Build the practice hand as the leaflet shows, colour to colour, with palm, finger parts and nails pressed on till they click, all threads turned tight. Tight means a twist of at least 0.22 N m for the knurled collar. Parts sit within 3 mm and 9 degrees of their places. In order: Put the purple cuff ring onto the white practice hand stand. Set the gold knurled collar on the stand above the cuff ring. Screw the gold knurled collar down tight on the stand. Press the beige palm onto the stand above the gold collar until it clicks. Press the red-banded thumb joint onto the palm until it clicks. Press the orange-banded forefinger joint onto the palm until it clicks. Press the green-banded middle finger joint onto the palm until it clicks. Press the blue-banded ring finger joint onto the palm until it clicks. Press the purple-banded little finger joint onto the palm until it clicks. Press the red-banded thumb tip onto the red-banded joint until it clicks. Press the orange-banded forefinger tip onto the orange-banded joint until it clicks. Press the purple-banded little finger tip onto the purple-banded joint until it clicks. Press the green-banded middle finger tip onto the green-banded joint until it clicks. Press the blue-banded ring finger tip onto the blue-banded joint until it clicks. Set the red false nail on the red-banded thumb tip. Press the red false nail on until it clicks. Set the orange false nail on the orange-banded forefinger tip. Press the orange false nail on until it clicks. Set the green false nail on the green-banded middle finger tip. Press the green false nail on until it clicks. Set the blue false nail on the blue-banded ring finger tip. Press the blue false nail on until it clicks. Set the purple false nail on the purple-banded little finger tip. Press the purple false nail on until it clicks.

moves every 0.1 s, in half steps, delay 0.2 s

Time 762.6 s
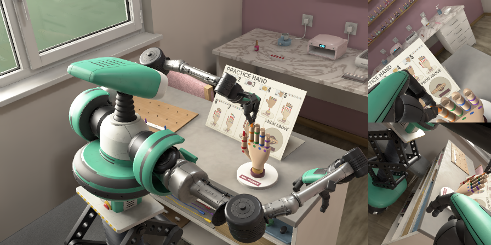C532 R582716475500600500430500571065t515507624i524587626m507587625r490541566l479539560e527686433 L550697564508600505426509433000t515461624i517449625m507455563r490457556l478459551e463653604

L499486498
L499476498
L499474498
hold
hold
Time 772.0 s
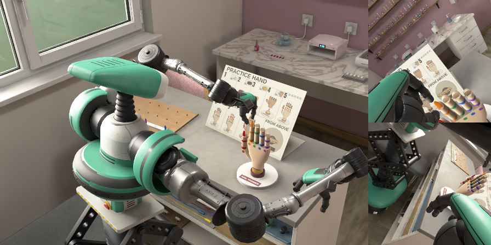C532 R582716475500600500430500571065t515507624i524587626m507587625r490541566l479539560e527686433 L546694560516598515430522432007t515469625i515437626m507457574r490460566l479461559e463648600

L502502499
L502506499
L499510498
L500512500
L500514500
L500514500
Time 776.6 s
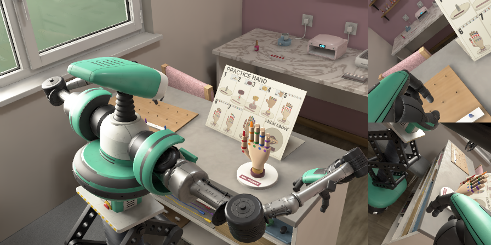C532 R582716475500600500430500571065t515507624i524587626m507587625r490541566l479539560e527686433 L454721656503600504437506423007t515469625i515438625m507457574r490460566l479461559e353690622

L408542564
L408540564498498504500
L408542561496496505500
L410542560e483512466
L415546556497498502500e487516472
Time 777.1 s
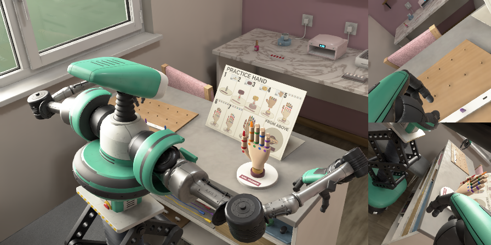C532 R582716475500600500430500571065t515507624i524587626m507587625r490541566l479539560e527686433 L431731673501600501439502421007t515469625i515438625m507457574r490460566l479461559e343695608

L438556540498498501500
L466562522
L489556508
L498540501
L500520500
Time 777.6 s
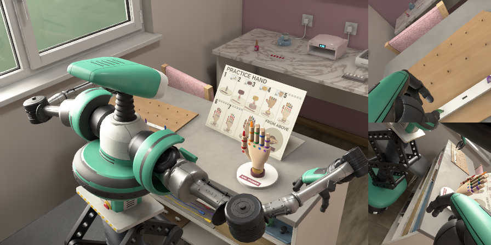C532 R582716475500600500430500571065t515507624i524587626m507587625r490541566l479539560e527686433 L418745682500600500440500420007t515469625i515438625m507457574r490460566l479461559e341697604

hold
hold
L502500499
Lt500496500i501503500
L500500500500502500500t500494500i501505500
L498502504t500494500
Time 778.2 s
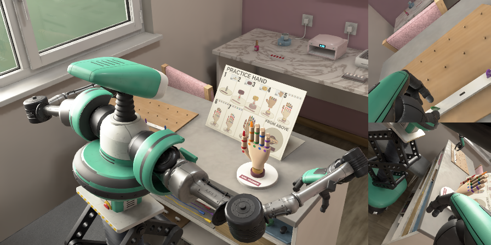C532 R582716475500600500430500571065t515507624i524587626m507587625r490541566l479539560e527686433 L418748682500600500440500420007t515469625i515438625m507457574r490460566l479461559e341697604

L498502504500502500500t500494500i500505500
L498500501t500495500i500505500
Lt499494500i500505500
Lt500497499
Lt501493498i501505498m500500499r500500499l500500499
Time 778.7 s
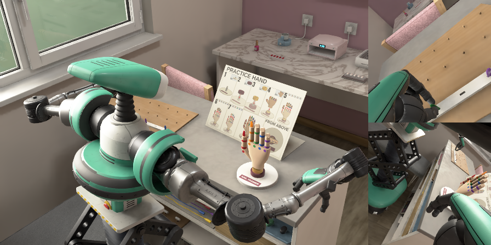C532 R582716475500600500430500571065t515507624i524587626m507587625r490541566l479539560e527686433 L417748683500600500439500421000t515461625i516445626m507457574r490460566l479461559e341697604

Lt501490496i502508496m500500497r500500497l501500497
hold
Lt500490497i501509497m500500497r500500497l501499497
Lm500500497r500500497
Lt501491497m500500497r500500497l500500498
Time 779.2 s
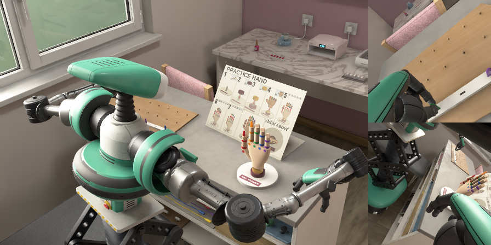C532 R582716475500600500430500571065t515507624i524587626m507587625r490541566l479539560e527686433 L417748683500600500439500421000t515459624i517446625m507457571r490460564l479461557e341697604

Lm500500497r500500497l500500498
L500498500
L500486500m500500497r500499497l500499498
L503472498e500502500
L516456491m500500497r500499498l500499498e504504505
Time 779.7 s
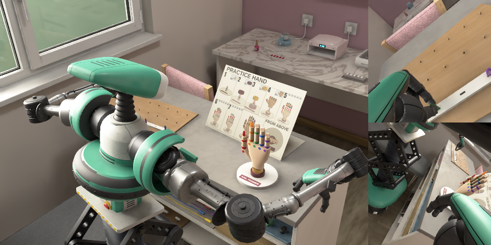C532 R582716475500600500430500571065t515507624i524587626m507587625r490541566l479539560e527686433 L417748683500600500439500421000t515459625i516446626m507456567r490460560l479460554e341697604

L532448479e504500509
L559444465500502500500m500499498r500499498l500499499e510492520
L577454449e513492528
L588452444e521488539
L590458440500502500500
